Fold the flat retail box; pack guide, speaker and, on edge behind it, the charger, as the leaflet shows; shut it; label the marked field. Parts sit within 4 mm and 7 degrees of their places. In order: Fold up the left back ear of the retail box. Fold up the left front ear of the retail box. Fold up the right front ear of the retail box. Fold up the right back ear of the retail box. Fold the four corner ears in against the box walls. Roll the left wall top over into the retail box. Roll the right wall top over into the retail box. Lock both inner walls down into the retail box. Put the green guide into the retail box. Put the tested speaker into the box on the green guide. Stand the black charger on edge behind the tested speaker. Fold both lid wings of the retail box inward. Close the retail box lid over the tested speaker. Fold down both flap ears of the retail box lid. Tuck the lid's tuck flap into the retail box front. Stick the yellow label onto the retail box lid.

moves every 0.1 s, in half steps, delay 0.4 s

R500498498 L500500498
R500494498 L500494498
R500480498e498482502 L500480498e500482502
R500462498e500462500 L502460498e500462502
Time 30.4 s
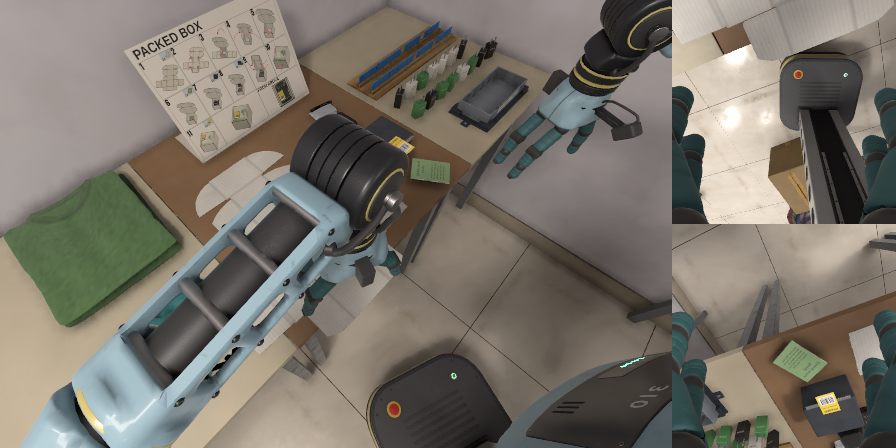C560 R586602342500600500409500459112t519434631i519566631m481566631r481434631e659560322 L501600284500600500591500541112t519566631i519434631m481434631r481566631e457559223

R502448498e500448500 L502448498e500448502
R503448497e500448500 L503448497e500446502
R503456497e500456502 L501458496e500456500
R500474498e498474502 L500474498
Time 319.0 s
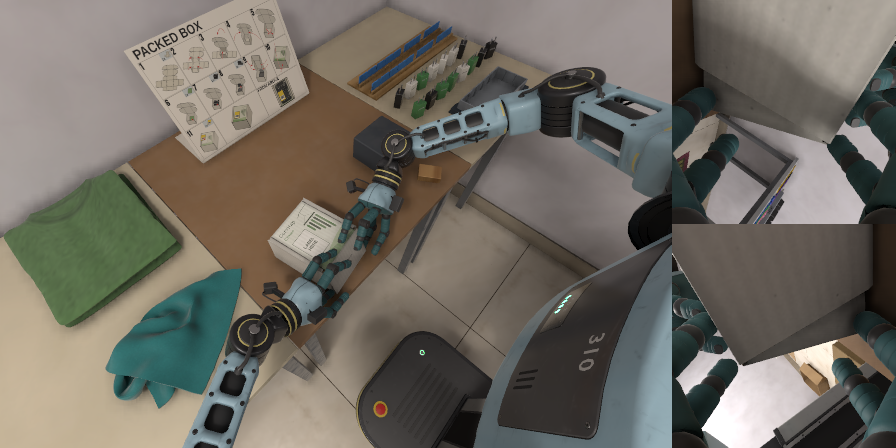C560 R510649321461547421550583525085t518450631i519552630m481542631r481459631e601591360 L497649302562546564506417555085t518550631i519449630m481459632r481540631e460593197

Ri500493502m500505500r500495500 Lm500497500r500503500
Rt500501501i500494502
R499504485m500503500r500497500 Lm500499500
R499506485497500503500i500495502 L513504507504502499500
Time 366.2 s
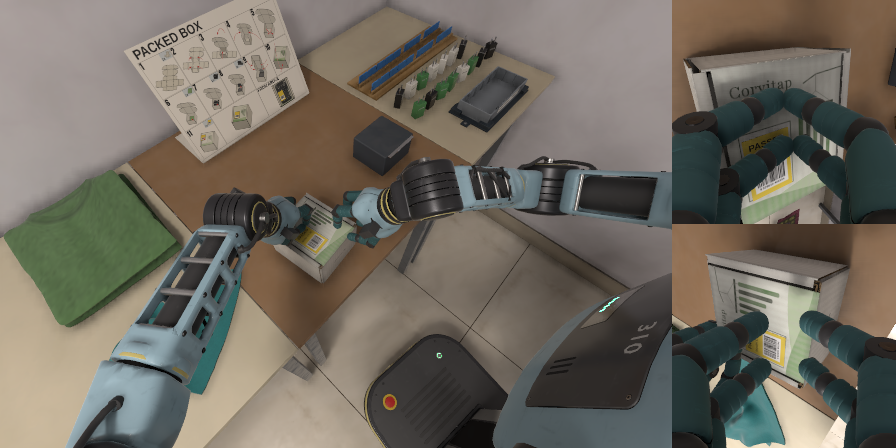C560 R505627324454584528572554457019t519483631i519518631m481518631r481483631e593614330 L476636327520586547558451565000t518506631i519493630m481500629r481514630e458571228

R533498553500480500500
L502504498
L502490498
L503480497
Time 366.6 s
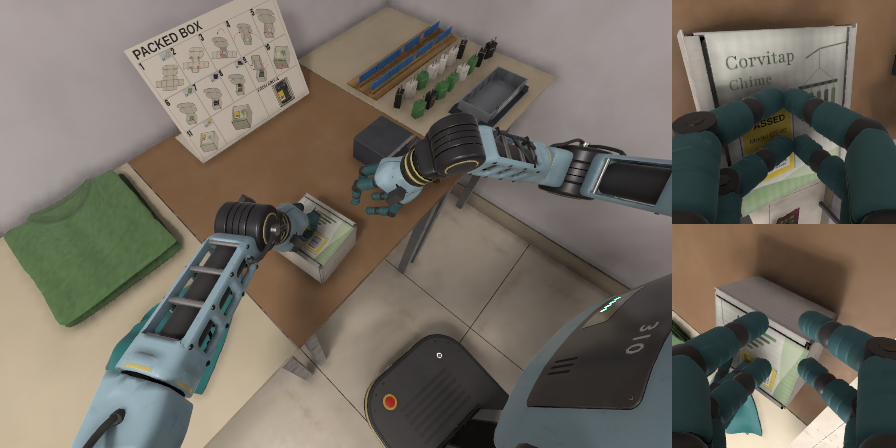C560 R515626339449584518579554472018t519483631i519517631m481518631r481483631e611612339 L479638325521586547558451565000t518506630i519493630m481500629r481513630e458572225

L515476489m500501500
L527482479
L527496481t500498499
L517510487
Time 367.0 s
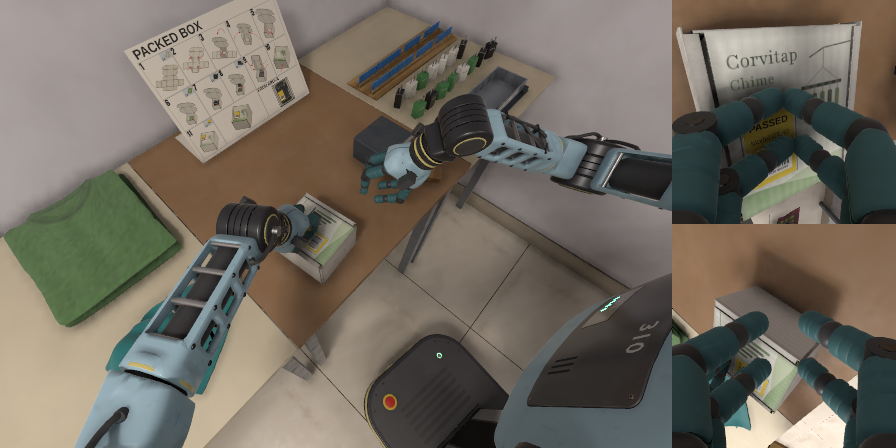C560 R517626342448584516581554476018t519483631i519517631m481518631r481483631e614611340 L479638325521586547558451565000t518506630i519493630m481500629r481514630e458572225

L510520494
R502500500 L505522497
L502514498
L502504498
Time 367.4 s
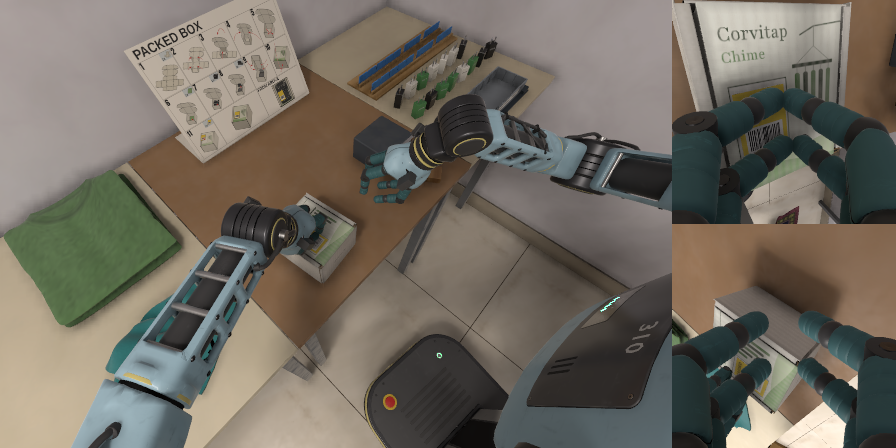C560 R517626342448584516581554476018t519483631i519517631m481518631r481483631e614611340 L483636322521586547558451565000t518506630i519493630m481500630r481513630e458571223

L502490498
L502476498e500486502
L502476500
hold
